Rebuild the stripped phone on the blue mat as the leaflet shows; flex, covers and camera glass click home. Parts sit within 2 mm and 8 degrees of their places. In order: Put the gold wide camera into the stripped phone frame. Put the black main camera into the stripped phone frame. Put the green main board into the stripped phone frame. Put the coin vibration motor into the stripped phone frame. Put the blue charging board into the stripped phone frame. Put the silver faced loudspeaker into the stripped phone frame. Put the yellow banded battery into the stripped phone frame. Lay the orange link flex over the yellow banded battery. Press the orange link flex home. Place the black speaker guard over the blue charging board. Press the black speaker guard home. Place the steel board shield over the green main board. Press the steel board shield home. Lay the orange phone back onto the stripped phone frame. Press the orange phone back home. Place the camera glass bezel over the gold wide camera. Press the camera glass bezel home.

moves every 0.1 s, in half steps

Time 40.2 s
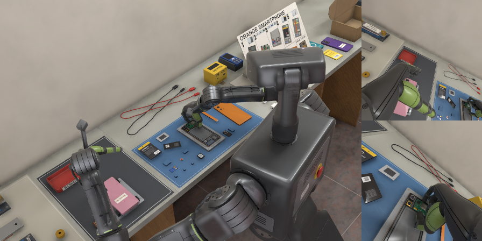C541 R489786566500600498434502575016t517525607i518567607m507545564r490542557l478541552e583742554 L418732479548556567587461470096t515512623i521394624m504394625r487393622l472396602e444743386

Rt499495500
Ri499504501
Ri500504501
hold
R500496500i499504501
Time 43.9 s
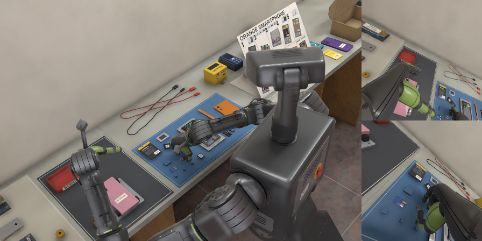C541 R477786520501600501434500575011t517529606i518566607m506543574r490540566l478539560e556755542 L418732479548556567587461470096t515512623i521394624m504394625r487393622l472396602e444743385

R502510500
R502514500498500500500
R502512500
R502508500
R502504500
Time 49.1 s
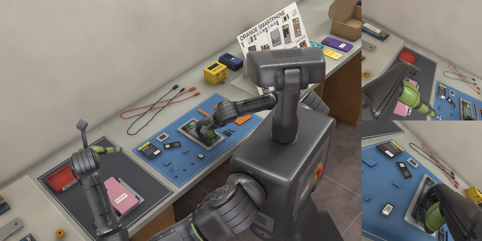C541 R502786541502600500434501575001t518534606i519556608m507545564r490542557l479541552e588745552 L418732479548556567587461470096t515512623i521394624m504394625r487393622l472396602e444743386

Rt500499500i500499500
Rt500498500i500502500
Rt500495501i500505500
Rt500496500
Rt500498500i499505500
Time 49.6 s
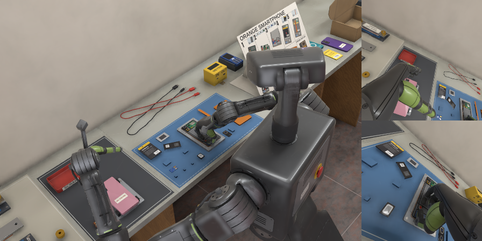C541 R502786541502600500434501575007t518530607i519560608m507545564r490542557l479541552e588745552 L418732479548556567587461470096t515512623i521394624m504394625r487393622l472396602e444743386

Ri499503500m500500502r500499502l500499501
Rt500501500m500499505r500499504l500498503
R502496498m500500506l501497503
R502492498m500500506l501499505
R502486500m500500505r500500502
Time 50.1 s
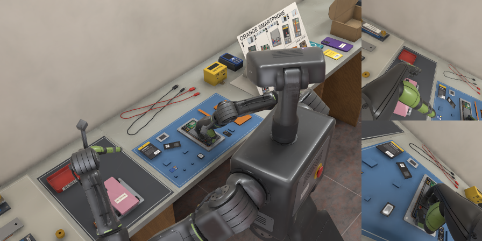C541 R502785541502600500434502575008t518531607i518563608m507544571r490541561l479539557e588745553 L418732479548556567587461470096t515512623i521394624m504394625r487393622l472396602e444743386

R502484500m500499504r500500502
R502486500m500500502r500500502l500500502
Rm500500501r500500502
Rr500500502
Rr500500502
hold
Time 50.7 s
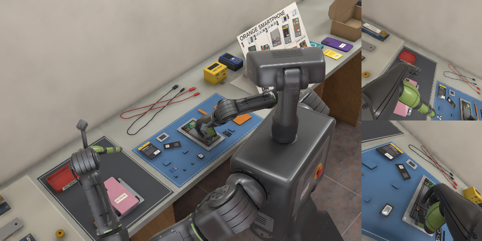C541 R502783541502600500434501575007t518531607i518563608m507544574r490541565l479539559e588744553 L418732479548556567587461470096t515512623i521394624m504394625r487393622l472396602e444743386

R500494498t499489501i499512500r500499501
R497486494t498488500i498513500
R489480487500490500500
R480480478500476500500
R471480469500462500500
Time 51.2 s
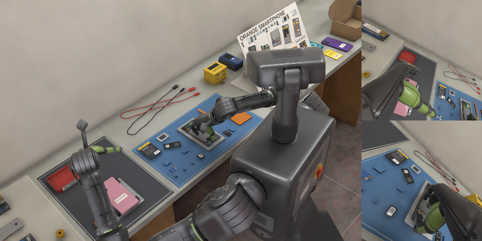C541 R499780538502600500428502570025t516519607i516575608m507544574r490540566l479539559e585744553 L418732479548556567587461470096t515512623i521394624m504394625r487393622l472396602e444743386

R462484457500448500500t500499500
R453486452500440502500
R451490448500434502500
R451496446500428502500
R449500448498424502500
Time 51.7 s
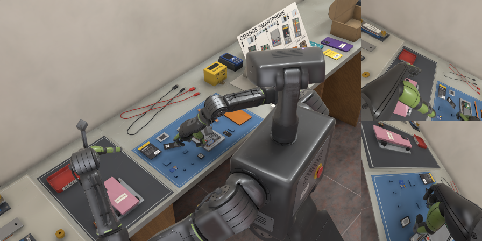C541 R485778524502600501401502511026t516518607i516576608m507544574r490540566l479539559e577742554 L418732479548556567587461470096t515512623i521394624m504394625r487393622l472396602e444743386

R449502448498426502500
R449506448500428502500
R453512450500430502500
R458518456498436500500
R467522465498444500500
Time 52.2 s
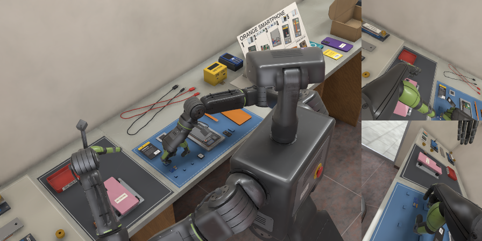C541 R471781512503600500414503449026t516518607i516576608m507544574r490540566l479539559e561742552 L418732479548556567587461470096t515512623i521394624m504394625r487393622l472396602e444743386

R476522474500454502500
R487522485500470502500
R495516492500486502500
R502510498
hold
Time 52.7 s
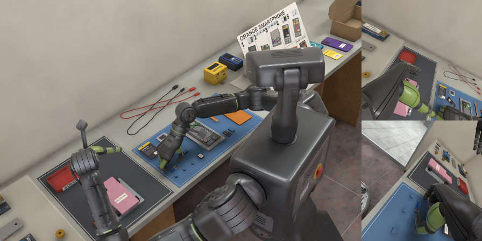C541 R468786509502600501425502434026t516518607i516576608m507544574r490540566l479539559e555743549 L418732479548556567587461470096t515512623i521394624m504394625r487393622l472396602e444743385

hold
hold
R502506500500502500500
R504514500
R504514500
R502510502
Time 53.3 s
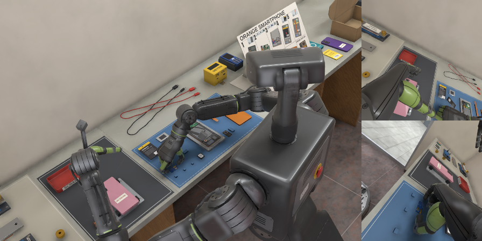C541 R469789509502600501425502434026t516518607i516576608m507544574r490540566l479539559e555744549 L418732479548556567587461470096t515512623i521394624m504394625r487393622l472396602e444743385

R502506500
R502504500
hold
hold
Rt501506500i501494500
Rt501505500i500499500
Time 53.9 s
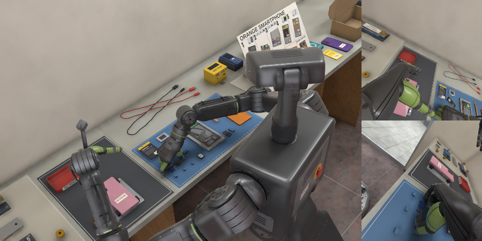C541 R468790509502600501425502434026t516518607i516575607m507544574r490540566l479539559e555745549 L418732479548556567587461470096t515512623i521394624m504394625r487393622l472396602e444743386

Rt500503499i500497499m500500498r500501498l500501499
Rt500502499i500497499m500500497r500500497l501500497
Rm500500497
R502496500m500500497r500500497l501500497
R502492500t500502500i500497500m500500497r500500497
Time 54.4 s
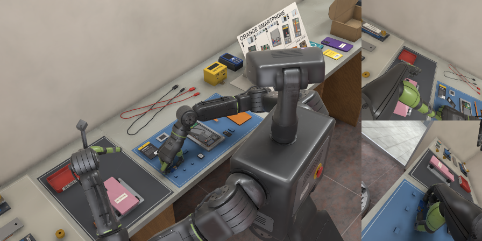C541 R469790509502600501425502434018t517524606i517570606m507544570r490540563l479539556e555745549 L418732479548556567587461470096t515512623i521394624m504394625r487393622l472396602e444743386

R502486500t500503500m500500497r500500497l500500498
R502482500i500497500m500500497r500500497l500500498
R502480500t501503500i500497501m500500506r500500505l500500504
R502480500t501499501i500500501l500500505e497486506
Rt501501501i500498501
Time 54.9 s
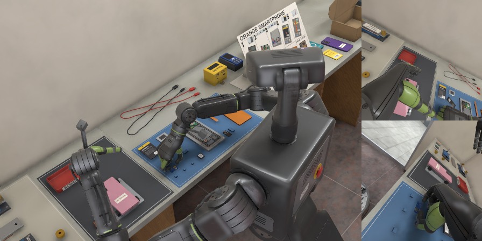C541 R468786509502600501425502434013t517527606i517566607m507543572r491540564l479539558e555743550 L418732479548556567587461470096t515512623i521394624m504394625r487393622l472396602e444743385

Rt500501500i500499500
Rt500502500
Rt500500499
Rt500498500i500502500
Rt499494500i499506500
R502500500t499491500i499509500
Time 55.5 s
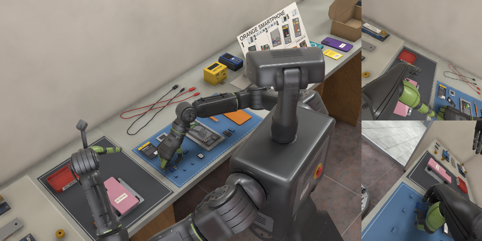C541 R468786509502600501425502434017t517525606i517569608m507544574r490540566l479539559e555742550 L418732479548556567587461470096t515512623i521394624m504394625r487393622l472396602e444743385

Rt499492500i499508500
R502500500
R502500500
hold
hold
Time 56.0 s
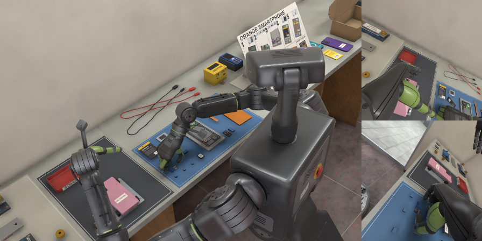C541 R468786509502600501425502434026t516518606i516576608m507544574r490540566l479539559e555743550 L418732479548556567587461470096t515512623i521394624m504394625r487393622l472396602e444743385

R504506500
R504512500
R502514500
R502510498498500502500
R502506500
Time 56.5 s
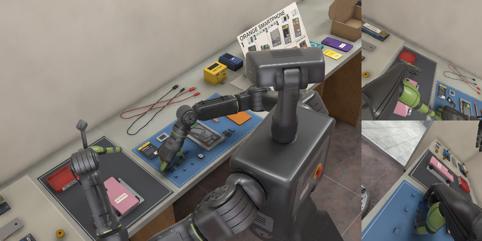C541 R469790509501600500425501434026t516518606i516576608m507544574r490540566l479539559e556744549 L418732479548556567587461470096t515512623i521394624m504394625r487393622l472396602e444743385

R502502502500500500500
R502500500
hold
hold
Rt501505500i501494500
Rt500506500i500499500
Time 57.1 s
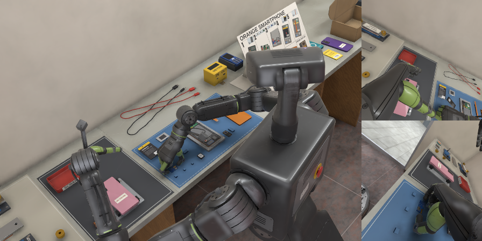C541 R468790509502600500425501434025t516519606i516575607m507544574r490540566l479539559e556744549 L418732479548556567587461470096t515512623i521394624m504394625r487393622l472396602e444743385

Rt500503500i500497500m500500498r500500499l500500499
Rt500502499i500497499m500500497r500500497l500500497
Rm500500497l501500497
Rm500500497r500500497
Rt500503500i500497500m500500497r500500497l501501498
Rt500503501i500497501m500500503r500500503l500500503
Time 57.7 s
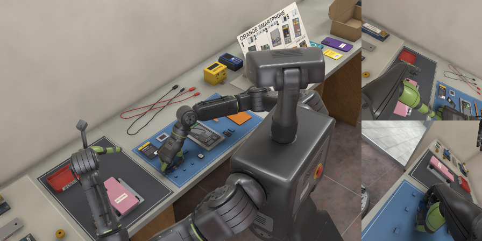C541 R469790509502600500425501434017t517524605i517569606m507544570r491540562l479539556e556744549 L418732479548556567587461470096t515512623i521394624m504394625r487393622l472396602e444743385

Rt500503501i500496501
Rt500499500i500500501
Rt500502499i500498499m499500500r499501500l500501500
Rt501503499m500500497r500500497l500500497
Rt501504499i501496499
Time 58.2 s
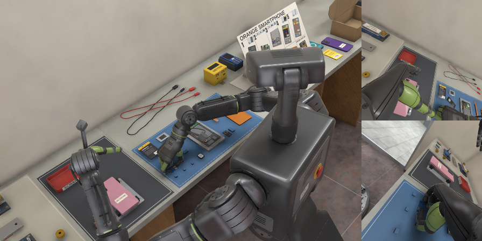C541 R468790509502600500425501434016t517525606i517568607m506544573r490540565l479540559e556744549 L418732479548556567587461470096t515512623i521394624m504394625r487393622l472396602e444743385

R502496500m500500497r500500497l500500497
R502492500m500500497r500500497l501501498
R502488500t500504499m500500497l501501498
R502484500m500500497r500500497l500501498
R502480500
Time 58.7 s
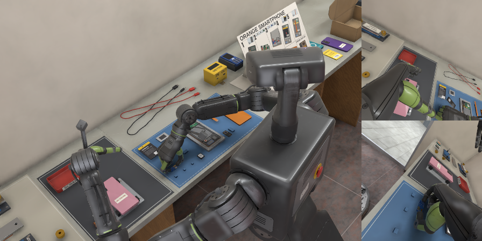C541 R468788509502600500425501434015t517525607i518568608m506544568r490540560l479540554e555743549 L418732479548556567587461470096t515512623i521394624m504394625r487393622l472396602e444743385

R502480500m500500497r500501498l500500498
R504488500
hold
Rm500501499r499501499l500501499
R502498500
R502496502
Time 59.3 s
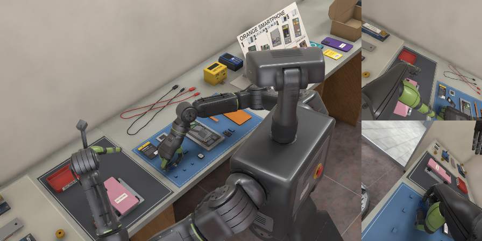C541 R469786509502600500425501434016t517525607i518568608m506545564r490541558l478541552e555743550 L418732479548556567587461470096t515512623i521394624m504394625r487393622l472396602e444743385

R506486503
R513478509
R526474520
R539474531
R554478541
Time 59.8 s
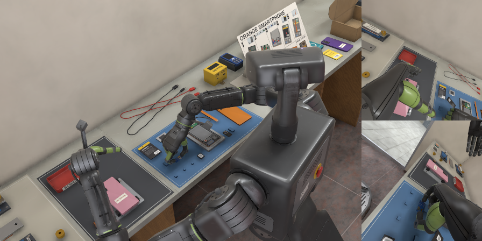C541 R475780514501600500425501434016t517525607i518568608m506545564r490542558l478541552e560740553 L418732479548556567587461470096t515512623i521394624m504394625r487393622l472396602e444743385

R565484548498498500500
R569488554
R571494556498498498500
R570500558
R567506556498500498500
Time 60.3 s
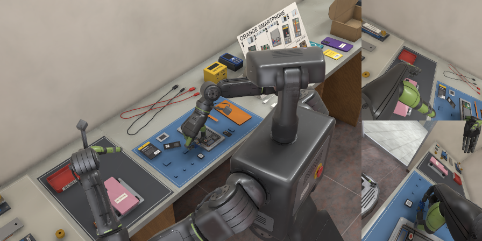C541 R494778529502600498425500433016t517525607i518568608m506545564r490542558l478541552e581736557 L418732479548556567587461470096t515512623i521394624m504394625r487393622l472396602e444743385

R563510548
R554512541498498500500e552480501
R541518532
R528520524
R517518512500500498500
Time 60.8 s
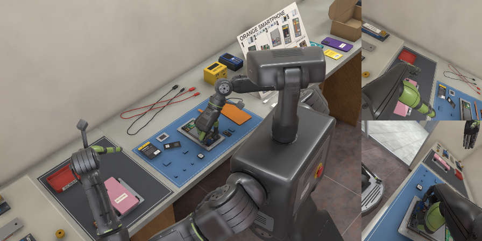C541 R505783538501600497426499433016t517525607i518568608m506545564r490542558l478541552e595732557 L418732479548556567587461470096t515512623i521394624m504394625r487393622l472396602e445743385

R509512505
hold
hold
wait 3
R500496498
hold
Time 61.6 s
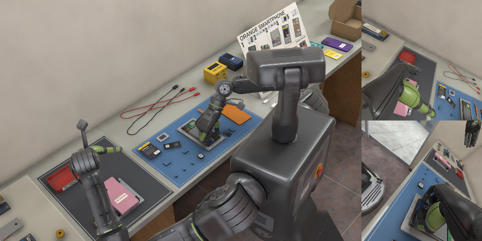C541 R506784539502600497426499433016t517525607i518568608m506545564r490542558l478541552e595732557 L418732479548556567587461470096t515512623i521394624m504394625r487393622l472396602e444743386

hold
hold
R502502498
R500506496
R500508498
R502504498
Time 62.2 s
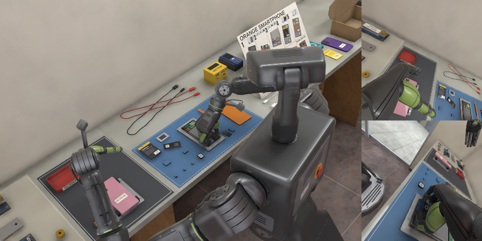C541 R506786538502600497426500433016t517525607i518568608m506545564r490542558l478541552e595733557 L418732479548556567587461470096t515512623i521394624m504394625r487393622l472396602e445743385

R502502498
hold
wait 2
Rt499503499i500497499r500501500
Rt500501500i500499500r500501500
Rt500499500i500501500r500499500
